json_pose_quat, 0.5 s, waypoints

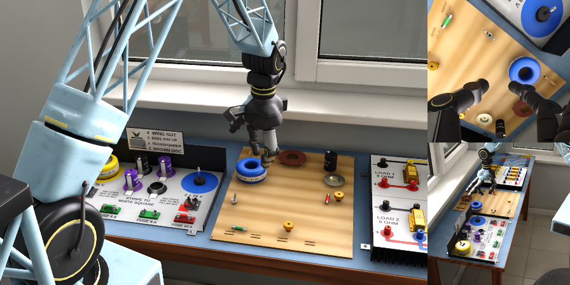R 719 -41 120, 2 3 -100, 66 75 4, 34, tips 0 -30 175, 30 124 157, 0 28 178, -30 125 157. Base. Camera -294 -512 841, 73 44 -52, 49 -87 -4
{"arm": {"position": [0.719, -0.041, 0.120], "rotation": [0.002, 0.351, 0.936, 0.019], "gripper": 0.034, "thumb": [0.000, -0.030, 0.175], "index": [0.030, 0.124, 0.157], "middle": [0.000, 0.028, 0.178], "ring": [-0.030, 0.125, 0.157]}, "base": [0.000, 0.000, 0.000]}

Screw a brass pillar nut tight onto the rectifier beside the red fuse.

{"arm": {"position": [0.767, -0.234, 0.095], "rotation": [0.003, 0.321, 0.947, 0.017], "thumb": [0.000, -0.029, 0.175], "middle": [0.000, 0.028, 0.177], "ring": [-0.030, 0.126, 0.156]}}
